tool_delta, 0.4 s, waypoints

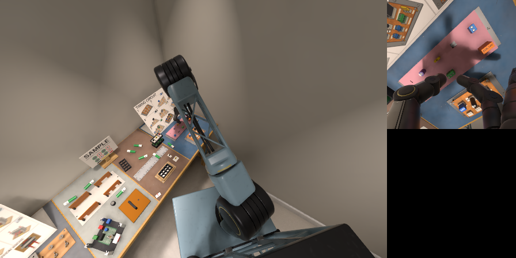R -95 845 793, 1 100 -1, 98 -1 22, 19, tips 0 -22 175, 30 120 161, 0 20 178, -30 123 159. Base. Camera 924, 0 77 64, 100 0 0

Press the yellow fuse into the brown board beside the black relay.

R519471502502499578501t500500500i500502498m500500500r500502498 B500500500
